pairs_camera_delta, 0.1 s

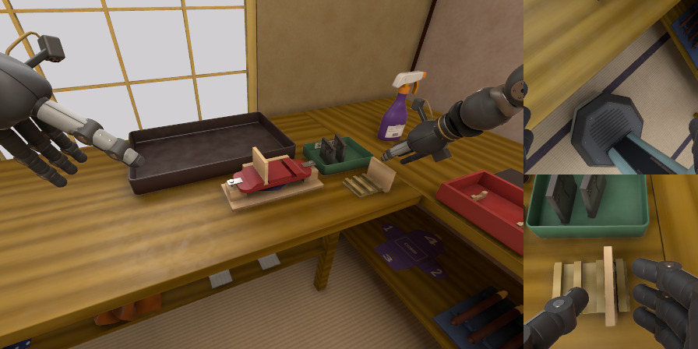R 357 -53 685, -24 29 93, 92 -24 31, 36, tips 0 -28 145, 23 26 147, 0 26 147, -23 26 147. L -222 -17 338, 41 61 68, 87 -6 -48, 126, tips 0 76 145, 23 -74 147, 0 -74 147, -23 -74 147. Base. Camera 471, 0 -82 -58

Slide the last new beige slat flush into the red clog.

R: position x=+0 y=+4 z=+3 grip=-2 thumb thumb_x=+0 thumb_y=+2 thumb_z=+0 index index_x=+0 index_y=-2 index_z=+0 middle middle_x=+0 middle_y=-2 middle_z=+0 ring ring_x=+0 ring_y=-2 ring_z=+0 | L: position x=+0 y=+0 z=+0 rotation rx=+0.1 ry=+0.0 rz=+0.0 | base forward=+0 left=+0 turn_left=+0.0
